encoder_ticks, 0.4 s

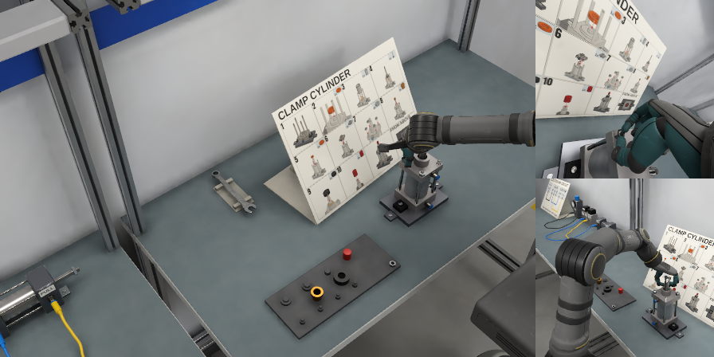R joints -12 10 16 100 -43 64 90, 484 105 141, 0 0 -100, 71 -71 0, 3, tips 14 27 90, 16 48 92, 6 37 61. Torso joints 511. Base. Camera -191 990 1220, 56 -40 -72, -61 -79 -3
1914,2163,2233,3190,1564,2781,3069,3,14,27,90,16,48,92,6,37,61,511,0,0,2048

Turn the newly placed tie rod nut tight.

1914,2165,2233,3189,1563,2781,3070,7,9,25,90,21,52,92,6,37,61,511,0,0,2048
